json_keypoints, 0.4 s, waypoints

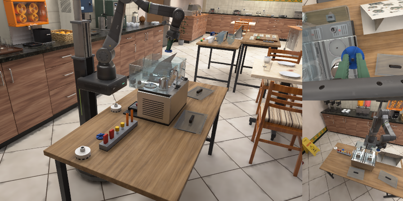R 510 108 399, -24 2 -97, 6 100 1, 15. Base. Camera 1056 -1365 714, -37 83 -42, 90 43 4
{"arm": {"points": [538.9, 105.7, 515.4, 509.0, 91.1, 398.8, 511.1, 125.8, 399.1]}, "base": [0.0, 0.0, 0.000]}

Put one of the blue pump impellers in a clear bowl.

{"arm": {"points": [528.8, 39.9, 452.4, 499.9, 29.5, 336.0, 500.0, 49.5, 335.9]}, "base": [-0.2, 0.4, 0.000]}
